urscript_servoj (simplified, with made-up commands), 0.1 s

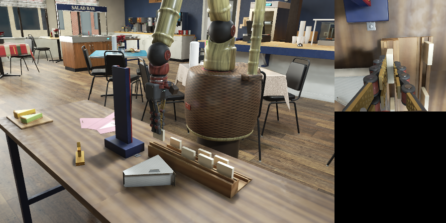R joints -34 26 31 100 1 23 98, 461 289 131, 0 0 -100, -90 -43 0, 11. Torso joints 290. Base. Camera 760 1163 511, -34 -88 -32, -94 35 1
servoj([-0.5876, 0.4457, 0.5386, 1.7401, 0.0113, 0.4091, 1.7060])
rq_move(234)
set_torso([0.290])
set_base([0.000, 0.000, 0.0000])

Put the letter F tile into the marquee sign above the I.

servoj([-0.5824, 0.3576, 0.4962, 1.7729, 0.0094, 0.5122, 1.7032])
rq_move(255)
set_base([0.000, 0.000, -0.0001])
